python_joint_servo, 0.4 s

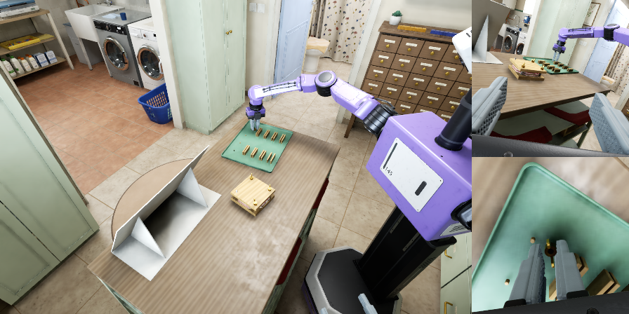R joints 120 74 30 56 -41 -83 -96, 439 -684 26, 0 1 -100, -100 -6 0, 16. L joints 118 72 28 91 50 -95 90, 467 284 162, 8 -100 6, -99 -7 13, 94. Torso joints 776. Base. Camera 771 449 868, -14 -73 -67, -98 20 -1
right.servo_j([2.100, 1.287, 0.522, 0.983, -0.710, -1.452, -1.678])
right.gripper.move(0.016)
left.servo_j([2.055, 1.256, 0.494, 1.586, 0.876, -1.656, 1.564])
left.gripper.move(0.094)
torso.move(0.776)
base.move(0.000, 0.000, 0.000)

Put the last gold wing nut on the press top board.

right.servo_j([2.098, 1.285, 0.523, 0.981, -0.708, -1.452, -1.679])
right.gripper.move(0.000)
